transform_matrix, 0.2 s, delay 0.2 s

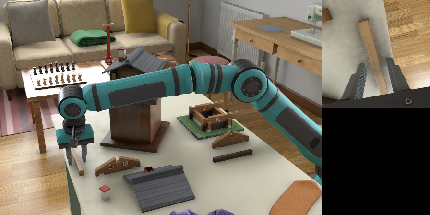R 1050 12 17, 3 -14 -99, 97 23 0, 36. Base. Camera 945 1125 713, -14 -89 -42, -99 16 0
matrix: -0.227 0.974 0.030 1.050 0.964 0.229 -0.139 0.012 -0.142 -0.002 -0.990 0.017; gripper: 0.036
base: 0.000 0.000 0.000

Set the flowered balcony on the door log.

matrix: -0.235 0.971 0.030 1.049 0.962 0.237 -0.139 0.011 -0.142 -0.003 -0.990 0.018; gripper: 0.000
